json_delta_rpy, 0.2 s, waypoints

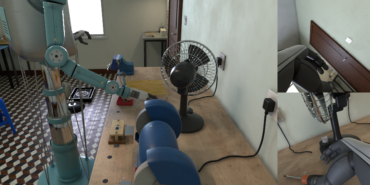R 352 -478 68, 81 20 -55, 24 -97 0, 48, tips 15 16 125, 21 79 126, 5 78 125. L 380 298 254, 71 25 -65, -64 -13 -75, 31, tips 15 -24 124, 21 -70 126, 4 -70 125. Base. Camera -322 -1303 577, 54 74 -41, 80 -59 -2

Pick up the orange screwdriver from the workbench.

{"right": {"position": {"x": 3.8, "y": 0.7, "z": -6.5}, "rotation": {"roll": -0.1, "pitch": 0.2, "yaw": 0.0}, "grip": 0.49, "thumb": {"thumb_x": -0.1, "thumb_y": 0.6, "thumb_z": 0.0}, "index": {"index_x": 0.0, "index_y": 0.2, "index_z": 0.0}, "middle": {"middle_x": 0.0, "middle_y": 0.2, "middle_z": 0.0}}, "left": {"position": {"x": 0.2, "y": -0.2, "z": 0.2}, "thumb": {"thumb_x": 0.0, "thumb_y": -0.1, "thumb_z": 0.0}, "index": {"index_x": -0.2, "index_y": -0.6, "index_z": 0.1}, "middle": {"middle_x": 0.0, "middle_y": -0.1, "middle_z": 0.0}}, "base": {"forward": -0.1, "left": -0.2, "turn_left": 0.0}}
